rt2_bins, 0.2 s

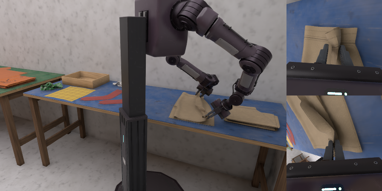R 351 -77 43, -34 60 -73, 29 -67 -68, 4. L 542 266 39, -2 64 -76, 66 -56 -49, 29. Base. Camera -432 -922 576, 36 87 -35, 92 -38 0

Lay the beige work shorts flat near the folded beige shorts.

0 131 123 134 128 128 128 174 128 122 135 128 128 128 174 128 128 128
